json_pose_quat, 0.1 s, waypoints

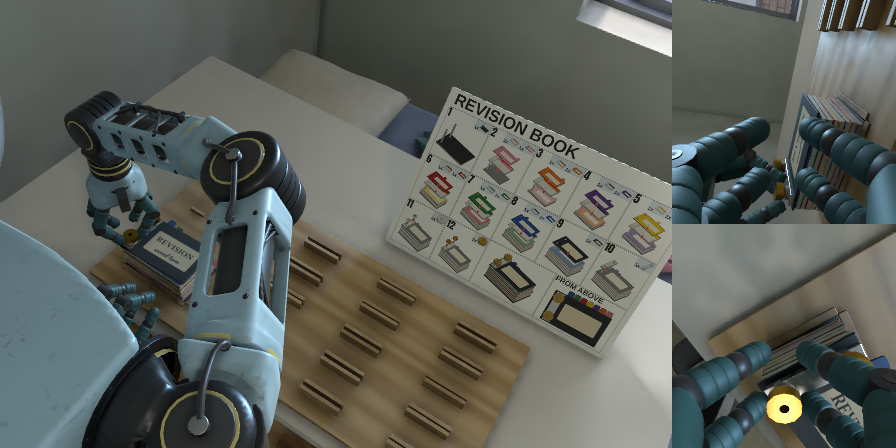R 377 165 87, 0 0 -100, 83 -56 0, 14, tips 19 -15 131, 19 15 131, -19 17 132, -19 -17 132. L 266 45 105, 99 -7 -10, -11 -17 -98, 17, tips 19 17 131, 19 -16 131, -19 -16 131, -19 16 131. Base. Camera -67 -373 897, 60 24 -77, 47 -88 9
{"right": {"position": [0.377, 0.165, 0.087], "rotation": [0.002, 0.883, 0.470, -0.001], "gripper": 0.014, "thumb": [0.019, -0.015, 0.131], "index": [0.019, 0.015, 0.131], "middle": [-0.019, 0.017, 0.132], "ring": [-0.019, -0.017, 0.132]}, "left": {"position": [0.266, 0.045, 0.105], "rotation": [0.413, -0.553, 0.493, -0.530], "gripper": 0.017, "thumb": [0.019, 0.017, 0.131], "index": [0.019, -0.016, 0.131], "middle": [-0.019, -0.016, 0.131], "ring": [-0.019, 0.016, 0.131]}, "base": [0.000, 0.000, 0.000]}

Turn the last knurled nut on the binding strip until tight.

{"right": {"position": [0.377, 0.166, 0.087], "rotation": [0.003, 0.884, 0.467, 0.000], "index": [0.019, 0.016, 0.131], "middle": [-0.019, 0.008, 0.129], "ring": [-0.019, -0.008, 0.128]}, "left": {"position": [0.266, 0.044, 0.105], "rotation": [0.418, -0.549, 0.494, -0.529], "thumb": [0.019, 0.017, 0.130], "ring": [-0.019, 0.017, 0.130]}}
